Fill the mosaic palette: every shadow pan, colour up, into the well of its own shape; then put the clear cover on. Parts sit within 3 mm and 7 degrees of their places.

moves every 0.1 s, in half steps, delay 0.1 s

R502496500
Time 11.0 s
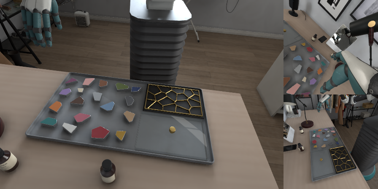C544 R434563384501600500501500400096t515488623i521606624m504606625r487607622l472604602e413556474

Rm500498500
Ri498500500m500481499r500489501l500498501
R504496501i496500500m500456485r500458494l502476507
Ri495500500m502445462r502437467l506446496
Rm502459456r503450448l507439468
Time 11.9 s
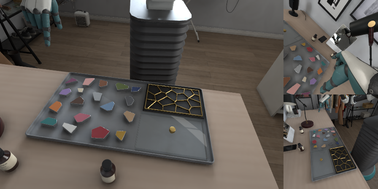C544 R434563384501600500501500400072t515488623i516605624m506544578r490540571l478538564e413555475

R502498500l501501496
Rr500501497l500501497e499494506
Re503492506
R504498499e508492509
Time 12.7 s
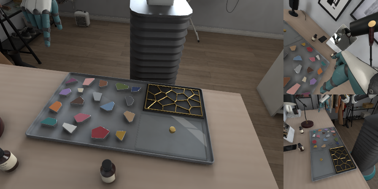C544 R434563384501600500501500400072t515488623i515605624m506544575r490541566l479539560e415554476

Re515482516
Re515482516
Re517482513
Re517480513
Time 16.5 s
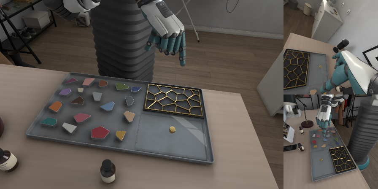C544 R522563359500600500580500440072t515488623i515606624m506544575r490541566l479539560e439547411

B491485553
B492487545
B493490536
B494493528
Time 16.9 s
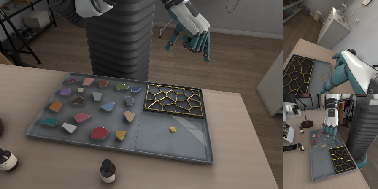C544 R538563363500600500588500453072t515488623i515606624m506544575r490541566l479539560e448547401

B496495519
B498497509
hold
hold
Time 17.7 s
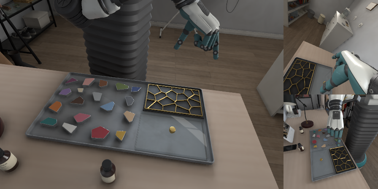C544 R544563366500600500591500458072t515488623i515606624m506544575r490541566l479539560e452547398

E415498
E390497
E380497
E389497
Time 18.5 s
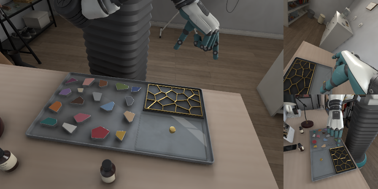C544 R544563366500600500591500458072t515488623i515606624m506544575r490541566l479539560e452546398

hold
hold
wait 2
R501496506t500509502i500491502
R501496513t500512501i500489501
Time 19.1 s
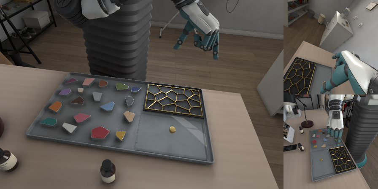C544 R544563366500600501591500458071t515488623i515605624m506544575r490541566l479539560e452547398

R500498518502498500500t500512501i500487501
R498498524501498502500t500511500i500489500
R498498526501498502500t500511500i500488500
R499496529501498502500t500504500i500496500r500500499
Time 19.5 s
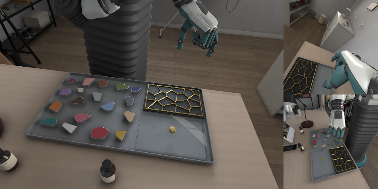C544 R544563369499600501591501459047t515504625i516588626m506544575r490541566l479539560e451547398

R499496529t501518499i501483499m500500497r500500498l500500498
R499496531501498502500t500503500i500498500m500500499r500499500l501500500
R499498531t500499500i500499500
R497498528504496501500t499496500i499506500m500500501r500500501l500500501
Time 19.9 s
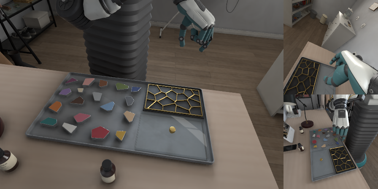C544 R543563374498600502592502460031t516515625i516578625m506544573r490540566l479539559e452549400

R498498526m500500501
R498496526501498502500
R500498527501498502500
R500496527501496502500
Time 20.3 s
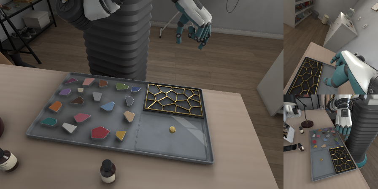C544 R542563379497600504592504462036t515512625i515582625m506544574r490540566l478539560e451550401

R498498526501496502500
R498498526503498503500
R498498524503498503500
R498496524
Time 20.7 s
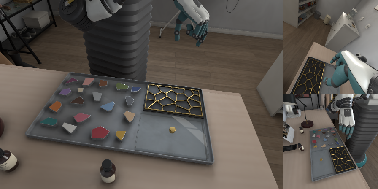C544 R542563384496600505593506464036t515512625i515582625m506544574r490540566l478539560e452552403

R498498524501496502500
R498498524
R499498522501496502500
R499496522
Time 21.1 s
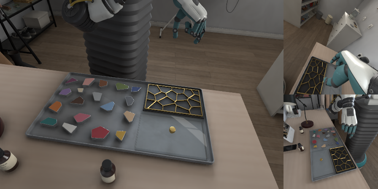C544 R541563388494600506594507466036t515512625i515582625m506544574r490540566l478539560e453554405

R497498520501498502500
R497498520503498503500
R497498520503496503500
R499496520
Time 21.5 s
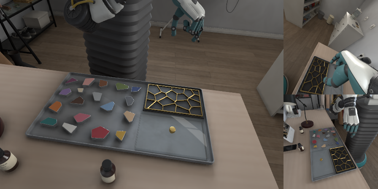C544 R540563392493599508594509468036t515512625i515582625m506544574r490540566l478539560e454556406

R499498520502496500500
R499498520502496500500
R497498520501496502500
R498496518
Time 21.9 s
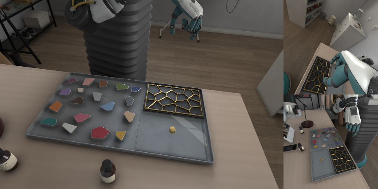C544 R539563395492599509595510470036t515512625i515582625m506544574r490540566l478539560e454556407

R498496518501498502500
R498498518501496502500
R498498516501496502500
R498498516501496502500
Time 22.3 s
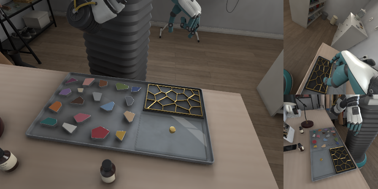C544 R538563398490599509595512472036t515512625i515582625m506544574r490540566l478539560e455558409

R498498516
R496498516501496502500
R496498516501496502500
R497496514503496503500
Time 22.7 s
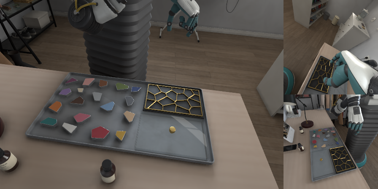C544 R537563401489599510596514475036t515512625i515582625m506544574r490540566l478539560e456559410

R497498514
R497498512501496502500
R497498514501496502500
R499496514501496502500
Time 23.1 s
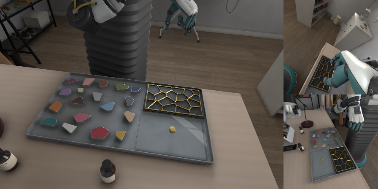C544 R536563403487599511596515477036t515512625i515582625m506544574r490540566l478539560e455558409

R497496512501496502500
R497498512501496502500
R498498510501496502500
R498498510
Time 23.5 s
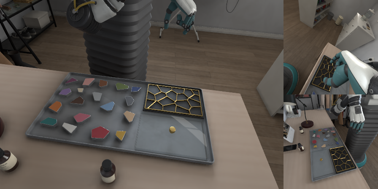C544 R535563404485598512596517480036t515512625i515582625m506544574r490540566l478539560e455558409

R498498510501496502500
R498498510501496502500
R498498510501496502500
R496498509501496502500
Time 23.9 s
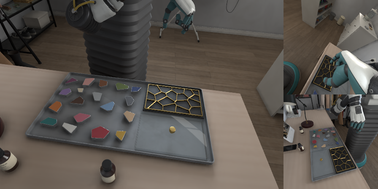C544 R534563406484598513597518483036t515512625i515582625m506544574r490540566l478539560e454558409

R496498509501496502500
R496498507501496502500
R499498506501496502500
R497498505501496502500
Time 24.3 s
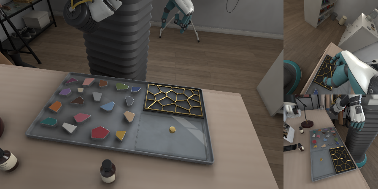C544 R533563407482597513597520485036t515512625i515582625m506544574r490540566l478539560e453557408

R497496505501496502500
R497496505501496502500
R497498505501496502500
R497498505501496502500
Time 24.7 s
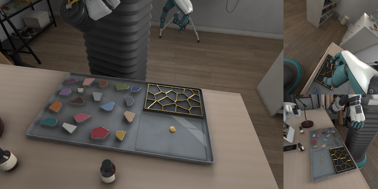C544 R532563407480597514597522488036t515512625i515582625m506544574r490540566l478539560e451555406

R497498505501496502500
R497498503501496502500
hold
hold
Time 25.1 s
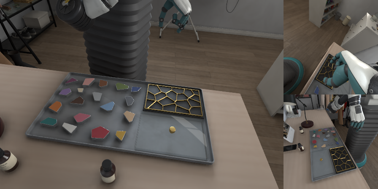C544 R531563408478596514597523491036t515512625i515582625m506544574r490540566l478539560e450552404

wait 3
R503496505
R505496505
R505496505
hold
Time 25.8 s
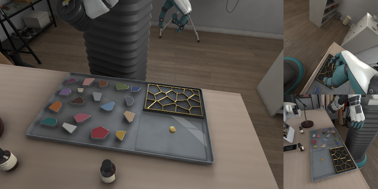C544 R531563408478596514597523491036t515512625i515582625m506544574r490540566l478539560e450552404

hold
R500498502500498500500
R498498501501496502500
R496498501501494502500
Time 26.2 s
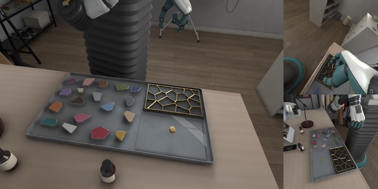C544 R531563408478596514597524492036t515512625i515582625m506544574r490540566l478539560e450552403

R498498501501494502500
R496498501
R496498501501496502500
R496498501501496502500
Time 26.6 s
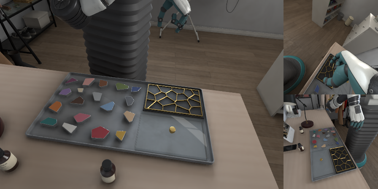C544 R529563407476596514597525495036t515512625i515582625m506544574r490540566l478539560e448549401

R496498499501494502500
R496498499
R496498499501496502500
R497498497501496502500
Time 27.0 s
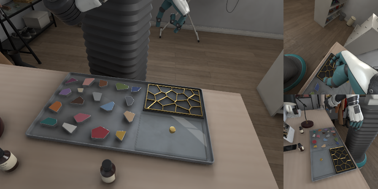C544 R528563407474596514596526499036t515512625i515582625m506544574r490540566l478539560e445544398

R497498497501494504500
R497498497
R497498497501494502500
R495498495
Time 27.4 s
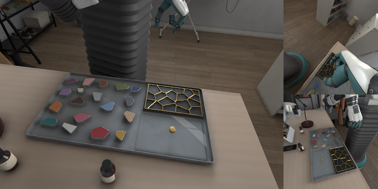C544 R526563406472595514596528502036t515512625i515582625m506544574r490540566l478539560e443541396

R495498495501494502500
R495498495
R497498495501494502500
R496498493499494504500
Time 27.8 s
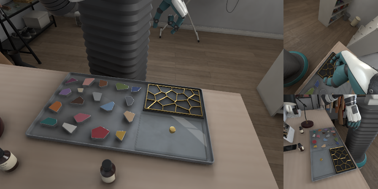C544 R525563404470594514595530505036t515512625i515582625m506544574r490540566l478539560e440535392

R498496493501494502500
R496496491501496502500
R496498491501496502500
R496498491500494502500
